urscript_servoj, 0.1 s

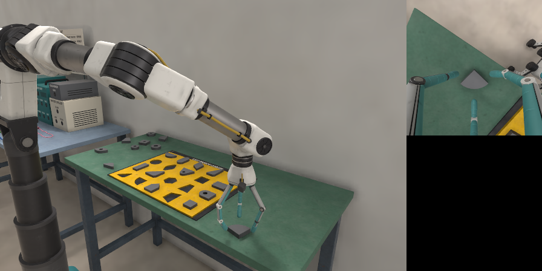R joints 36 87 -72 65 -76 57 60, 346 -699 37, 0 0 -100, -5 100 0, 81, tips 0 -47 200, 41 23 199, -41 24 199. Torso joints 516. Base. Camera -311 -1096 572, 73 61 -31, 64 -77 0
servoj([0.6310, 1.5153, -1.2514, 1.1266, -1.3265, 0.9888, 1.0547])
rq_move(137)
set_thumb([0.000, -0.047, 0.200])
set_index([0.041, 0.023, 0.199])
set_middle([-0.041, 0.024, 0.199])
set_torso([0.516])
set_base([0.000, 0.000, 0.0000])

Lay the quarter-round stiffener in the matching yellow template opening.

servoj([0.6171, 1.4906, -1.2587, 1.0993, -1.3187, 0.9683, 1.0392])
rq_move(156)
set_thumb([0.000, -0.038, 0.200])
set_index([0.033, 0.019, 0.199])
set_middle([-0.033, 0.019, 0.199])
set_base([0.000, 0.000, 0.0001])
